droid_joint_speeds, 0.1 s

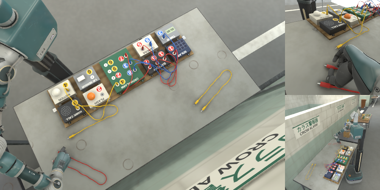R joints 6 63 -36 60 -73 90 78, 232 -445 16, -49 1 -87, 5 100 -1, 11, tips 18 28 107, 18 66 108, 6 43 74, -10 41 66, -22 39 59. Torso joints 871. Base. Camera 639 -186 1187, -10 22 -97, 91 42 0

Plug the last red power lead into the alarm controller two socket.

[0.06, -0.05, -0.04, -0.08, -0.03, 0.03, -0.04, 0.88, 0.000, 0.000, 0.000, 0.000, 0.000, 0.000, 0.000, 0.000, 0.000, 0.000, 0.000, 0.000, 0.000, 0.000, 0.000, -0.001, 0.000, 0.000, 0.00]
